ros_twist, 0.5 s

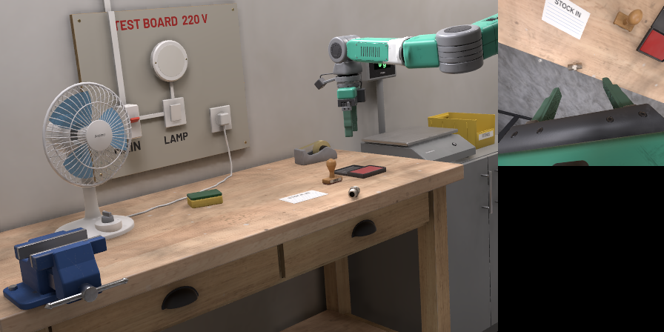R 367 -362 191, -1 0 -100, -82 -57 1, 78. Base. Camera 1704 918 498, -59 -78 -20, -78 62 -9

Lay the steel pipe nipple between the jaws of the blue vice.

twist: {linear: {x: 0.030, y: 0.017, z: -0.015}, angular: {x: 0.00, y: 0.00, z: -0.14}}
gripper: {position: 0.078}
cmd_vel: {linear: {x: 0.000, y: 0.000}, angular: {z: 0.000}}
